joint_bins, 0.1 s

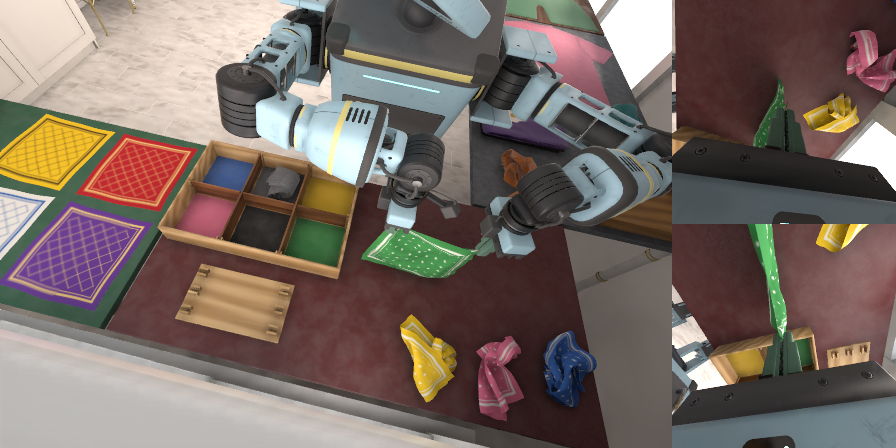R joints 122 6 -93 94 101 -87 -2, 422 50 228, -1 1 -100, 100 -1 -1, 2. L joints 117 57 -87 120 96 -95 -17, 421 258 223, 0 0 -100, 98 18 0, 2. Torso joints 447. Base. Camera 785 -43 793, -51 -4 -86, -22 97 9

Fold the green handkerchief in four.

129 128 130 128 129 126 128 3 130 128 129 128 130 126 128 1 128 128 128 128
